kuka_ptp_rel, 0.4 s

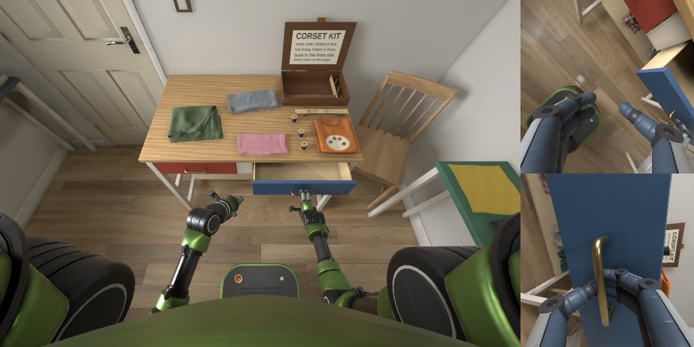R joints 0 -11 75 -1 -32 1, 529 -220 706, 95 -1 -30, 30 0 95, 0, tips 0 -8 139, 12 -1 140, -12 -2 140. L joints -16 -29 127 21 -50 140, 379 113 865, 27 -1 -96, 67 -72 19, 32, tips 0 25 145, 12 -24 146, -12 -24 146. Torso joints 658. Base. Head 0 60. Camera 99 -1 1647, 50 0 -87, 0 -100 0

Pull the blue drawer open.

R: PTP_REL {A1 -0.09, A2 -1.43, A3 1.35, A4 -0.10, A5 0.06, A6 0.16}
L: PTP_REL {A1 0.04, A2 0.05, A3 -0.04, A4 0.04, A5 -0.04, A6 -0.04}
